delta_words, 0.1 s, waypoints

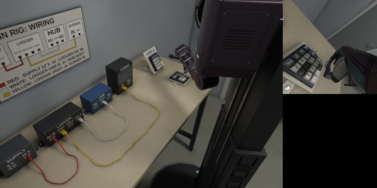R 291 664 1043, 11 99 -9, 62 0 78, 5, tips 15 25 91, 15 49 92, 6 37 61, -8 33 54, -18 33 49. Base. Camera 730, 0 63 78, 100 0 0

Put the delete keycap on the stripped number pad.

R right 1 down 26 away 1 tipaway 0 close 2t500501500i500498499m500499501r500500500l500500500 B500500500
